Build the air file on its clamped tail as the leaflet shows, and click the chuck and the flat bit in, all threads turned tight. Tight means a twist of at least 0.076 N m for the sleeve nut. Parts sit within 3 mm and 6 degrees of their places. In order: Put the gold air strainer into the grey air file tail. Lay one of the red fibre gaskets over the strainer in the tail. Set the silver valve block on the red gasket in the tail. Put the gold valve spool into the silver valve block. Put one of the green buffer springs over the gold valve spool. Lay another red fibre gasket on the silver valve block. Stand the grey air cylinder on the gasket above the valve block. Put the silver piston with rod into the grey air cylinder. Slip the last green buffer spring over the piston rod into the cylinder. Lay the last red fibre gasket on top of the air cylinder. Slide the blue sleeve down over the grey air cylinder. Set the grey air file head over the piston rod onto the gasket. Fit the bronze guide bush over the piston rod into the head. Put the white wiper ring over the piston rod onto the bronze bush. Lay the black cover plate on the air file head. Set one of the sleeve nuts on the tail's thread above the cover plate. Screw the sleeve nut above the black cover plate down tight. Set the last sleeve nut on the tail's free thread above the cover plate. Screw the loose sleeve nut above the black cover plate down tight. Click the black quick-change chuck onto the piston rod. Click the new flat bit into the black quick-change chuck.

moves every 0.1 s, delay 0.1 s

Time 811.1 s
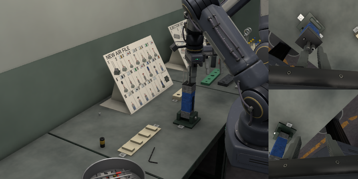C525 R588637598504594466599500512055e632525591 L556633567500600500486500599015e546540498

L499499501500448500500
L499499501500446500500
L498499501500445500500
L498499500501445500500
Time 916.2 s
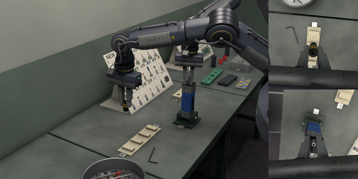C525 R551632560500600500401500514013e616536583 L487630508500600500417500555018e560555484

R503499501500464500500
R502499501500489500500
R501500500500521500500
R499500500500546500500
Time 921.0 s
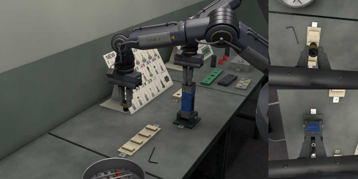C525 R550632560500600500418500557009e616536581 L487630508500600500417500555018e561555484

R499500504500559499500
R500499504500555500510e503501480
R500499503500536500505
R501499502500515500500
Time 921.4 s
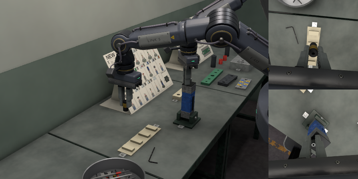C525 R549632561500600499486501599009e618536573 L487630508500600500417500555018e560555484

hold
hold
hold
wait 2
R502500499500475500500
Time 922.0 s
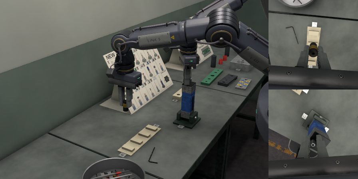C525 R549632561500600499493501600014e618536572 L487630508500600500417500555018e560555484

R502500498500451500500
R502499498500442501500
R504499498500442501500
R505499499500442500500
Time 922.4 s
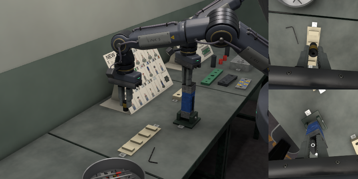C525 R549633560500600500439500579014e617536577 L487630508500600500417500555018e560555484

R505499499500441500500e496502516
R504500500500441500500e496502515
R504499500500446501486
R503499501500465501500
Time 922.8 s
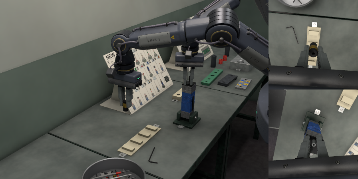C525 R551633560500600500400500502014e616536585 L487630508500600500417500555018e560555484

R502499501500489500500
R500500500500520500500
R499500500500546500500
R498500501499558500500
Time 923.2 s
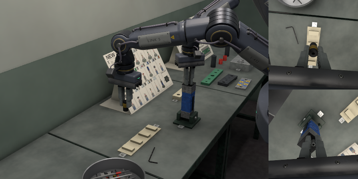C525 R551632560500600500401500484009e615537587 L487630508500600500417500555018e560555484

R498500501499559500500
R498500502500560500500
R499500503500558500500e503501478
R499500503500559499500
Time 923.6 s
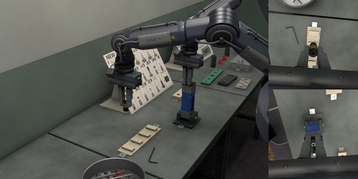C525 R550632560500600499425500566009e617536580 L487630508500600500417500555018e560555484

R499499504500555499510
R500499503500536500505
R500499502500512501500
R501499500500479501500
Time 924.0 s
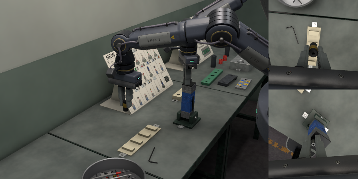C525 R549632561500600499490501599009e618536572 L487630508500600500417500555018e560555484

R501499499500453500500
R503500498500443500500
R504500498500442501500
R505499498500441501500e497501515
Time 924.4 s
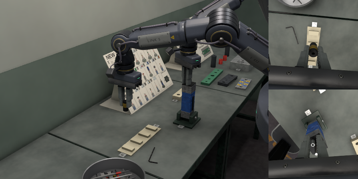C525 R550633560500600499439501579014e617536578 L487630508500600500417500555018e560555484

R505499499500441500500
R504499500500442500500
R504499501500445501486
R503499501500464501500
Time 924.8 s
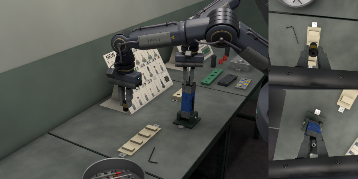C525 R551633560500600500400500503014e615537585 L487630508500600500417500555018e561555484

R502499500500488500500
R500499500500521500500
R499499500500546500500
R498499501500557500500
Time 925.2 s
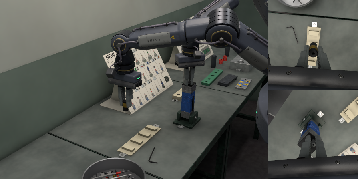C525 R551633560500600500401500484009e615537587 L487630508500600500417500555018e561555484

R498499502500559500500e503499479
R498499503500559500500
R499499503500560500500
R499499504500558500500
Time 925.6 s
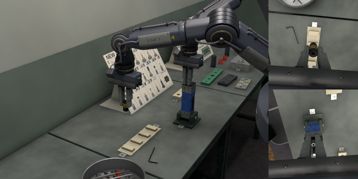C525 R550633560500600499425500566008e617536579 L487630507500600500417500555018e560555484

R500499504500555500510
R500499503500536500506
R501499502500510500500
R501499500500479500500
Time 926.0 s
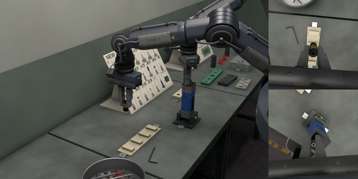C525 R549633561500600499490501599008e618536573 L487630508500600500417500555018e560555484

R502499499500454500500e495501511
R503499498500443500500
R504499498500442500500
R505499498500440501500
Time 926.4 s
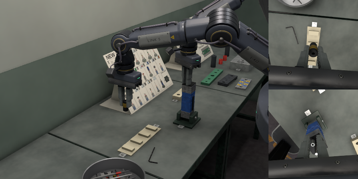C525 R550632561500600499440501580014e617536577 L487630508500600500417500555018e560555484

R505500499500440501500
R505500500500441501500
R504499500500446500486
R503499501500465500500
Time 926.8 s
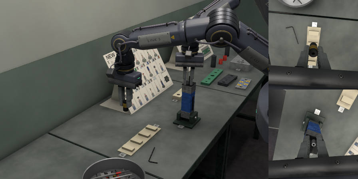C525 R551633560500600500400500502014e616536586 L487630508500600500417500555018e560555484

R502499501500489500500
R501499500500520500500
R499499500500546500500e503498482
R498499501500557500500
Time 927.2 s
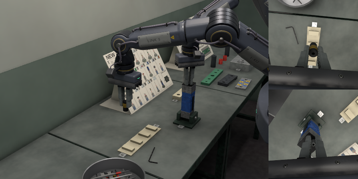C525 R551633560500600500401500485009e615537588 L487630508500600500417500555018e560555484

R498499501500559500500
R498499502500558500500
R498499503500558500500
R499499503500559500500
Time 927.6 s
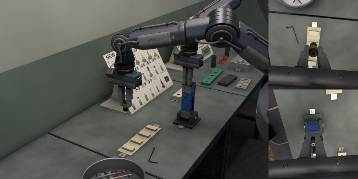C525 R550633560500600500424500566008e617536579 L487630508500600500417500555018e560555484

R499499504500556500510e503502480
R500499503500536500505
R500499502500512500500
R502499500500479500500
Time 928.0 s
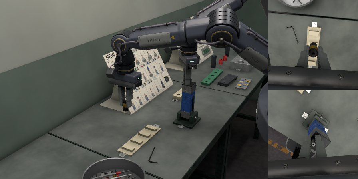C525 R549632561500600499490501599017e618536572 L487630507500600500417500555018e560555484

R503499499500454500500
R503499498500443500500
R503500498500441501500
R504499498500441501500
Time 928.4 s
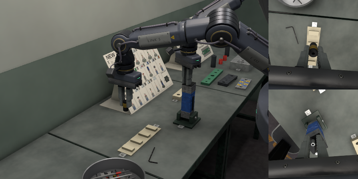C525 R550632560500600499440501580013e617536578 L487630508500600500417500555018e560555484

R505499499500441500500e496502516
R505500500500441500500e496502515
R505500501500444501486
R503499501500463501500
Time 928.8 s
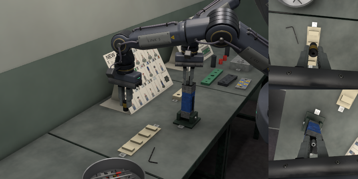C525 R551633560500600500400500504013e616537585 L487630508500600500417500555018e560555484

R502499501500485500500
R502499500
hold
R502499500500500500500
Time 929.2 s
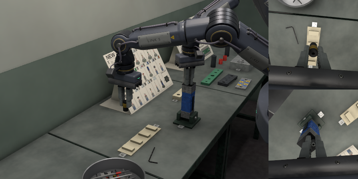C525 R551633560500600500405500469008e615537588 L487630508500600500417500555018e560555484

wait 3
R500499500500525500500
R499499500500550500500
R498499500500559500500
R498499501500558500500
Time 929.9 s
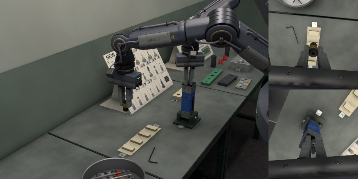C525 R551633560500600500400500506008e616536585 L487630508500600500417500555018e561555484

R498499502500558500500
R498499503500559500500e503501479
R499499503500558500500
R499499504500554500510
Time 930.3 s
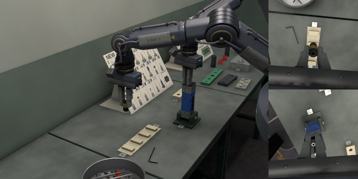C525 R550633560500600500442500581008e617536577 L487630508500600500417500555018e560555484

R500499503500537500505
R500499502500511500500
R501499500500480500500
R502499499500454500500
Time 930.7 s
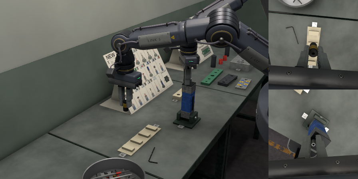C525 R549632561500600500491500600018e618536572 L487630508500600500417500555018e560555484

R503499498500443501500
R504499498500441501500e496501516
R505499499500441500500e496501516
R505500499500440500500e495502518
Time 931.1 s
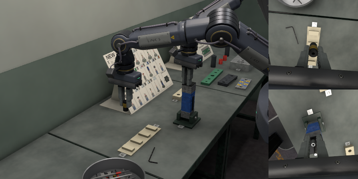C525 R550632560500600500424500565013e617536579 L487630508500600500417500555018e560555484

R504500500500441500500e495503519
R504499501500445501486e496503517
R503499501500465501500
R502499500500490500500
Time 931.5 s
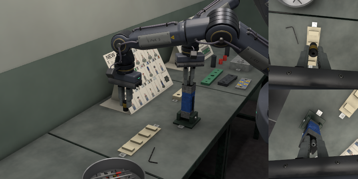C525 R551633560500600500402500482013e615537587 L487630508500600500417500555018e560555484

R501499500500520500500
R499499500500546500500
R498499501500556500500
R498499501500559500500
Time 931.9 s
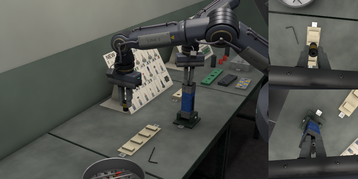C525 R551632560500600500400500505008e616536585 L487630508500600500417500555018e560555484

R498499502500559500500
R499499503500558500500
R499499503500559500500e503501479
R499499504500555500510
